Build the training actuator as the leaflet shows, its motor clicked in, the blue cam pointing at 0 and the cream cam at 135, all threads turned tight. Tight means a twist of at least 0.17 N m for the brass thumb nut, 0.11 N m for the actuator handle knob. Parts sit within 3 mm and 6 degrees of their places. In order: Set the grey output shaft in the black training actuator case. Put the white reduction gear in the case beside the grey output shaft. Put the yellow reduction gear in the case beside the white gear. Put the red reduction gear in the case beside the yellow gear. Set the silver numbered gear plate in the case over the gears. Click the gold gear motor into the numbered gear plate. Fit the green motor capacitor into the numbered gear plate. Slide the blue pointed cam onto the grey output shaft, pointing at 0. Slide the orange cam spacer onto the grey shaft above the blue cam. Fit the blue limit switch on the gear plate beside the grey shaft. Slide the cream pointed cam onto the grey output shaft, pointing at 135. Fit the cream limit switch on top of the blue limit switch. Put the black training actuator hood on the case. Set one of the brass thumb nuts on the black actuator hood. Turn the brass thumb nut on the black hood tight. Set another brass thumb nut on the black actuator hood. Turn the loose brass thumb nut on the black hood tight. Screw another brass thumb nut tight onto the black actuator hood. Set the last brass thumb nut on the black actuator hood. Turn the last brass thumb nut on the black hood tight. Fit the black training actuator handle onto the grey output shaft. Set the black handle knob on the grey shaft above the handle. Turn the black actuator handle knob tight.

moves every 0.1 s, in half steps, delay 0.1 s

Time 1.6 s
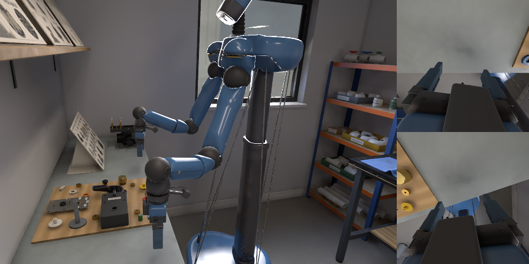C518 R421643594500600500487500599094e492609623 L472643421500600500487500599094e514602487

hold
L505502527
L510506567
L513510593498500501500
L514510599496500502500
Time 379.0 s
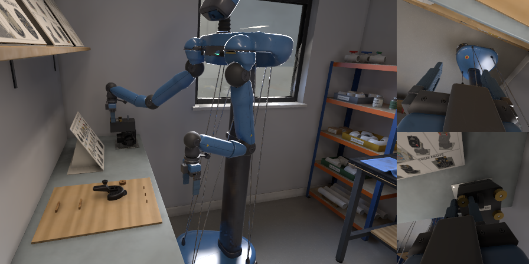C518 R356624686499600500469500595028e430582659 L496650510500600500455500589094e562611550

R466498500
R437500483
R450498479
R489500483
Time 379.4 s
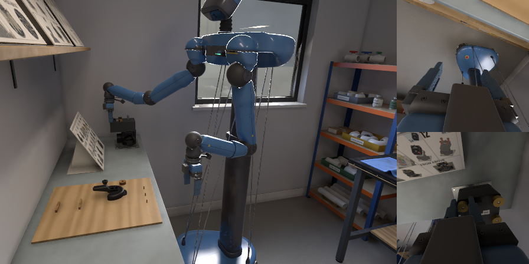C518 R348623684500600500468500595028e423573659 L496650509500600500455500589094e563611550

R537502501
R566498517
R551498520
R513498516
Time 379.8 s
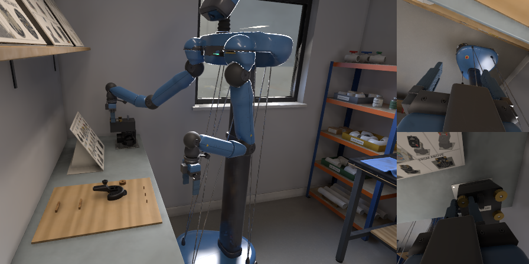C518 R356624687499600500469500595028e430582659 L496650510500600500455500589094e562611550

R463498499
R436502482
R450502479
R489502483
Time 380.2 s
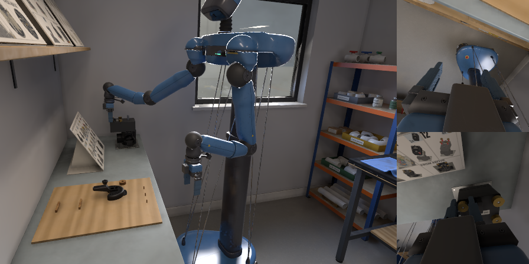C518 R348623684500600500468500595028e423573659 L496650509500600500455500589094e563611550

R537500501
R567496519
R553496519
R513496516
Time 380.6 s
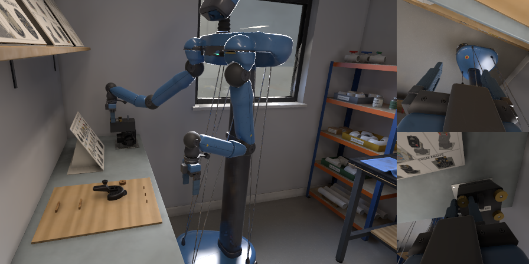C518 R356624686499600500469500595028e430582659 L496650510500600500455500589094e562611550

R463498499
R434502483
R450502479
R489502483
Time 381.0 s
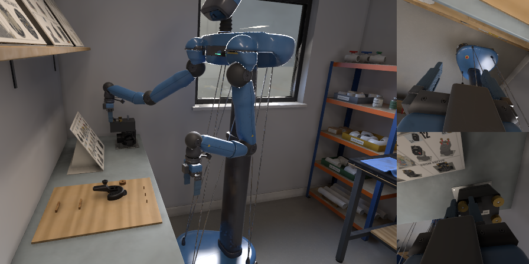C518 R348623684500600500468500595028e423573659 L496650509500600500455500589094e563611550

R537500501
R566496517
R554498521
R516498517
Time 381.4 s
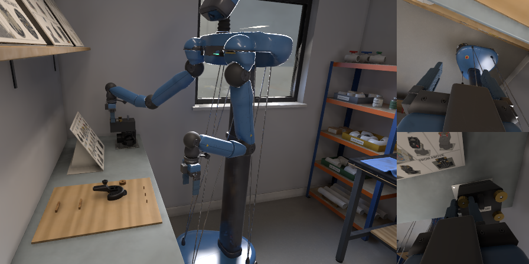C518 R356624686499600500469500595028e430582659 L496650510500600500455500589094e562611550

R466498500
R434500483
R445500477
R486502482
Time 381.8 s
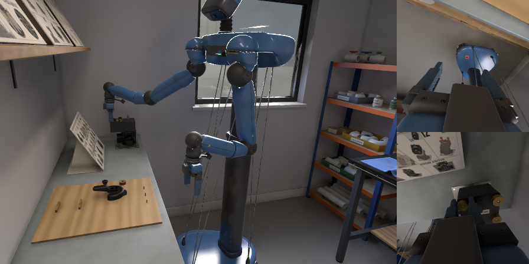C518 R348623684500600500468500595028e423573659 L497650509500600500455500589094e563611550

R537502501
R567498519
R559498521
R518496518
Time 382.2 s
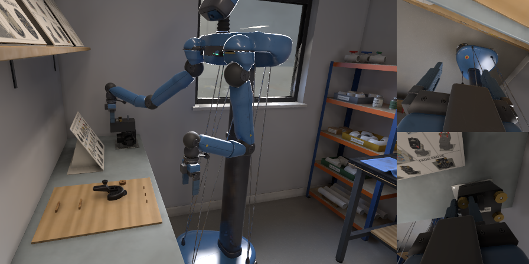C518 R356624686499600500468500595028e430582659 L496650510500600500455500589094e562611550

R466498500
R434502483
R443500478
R484504483
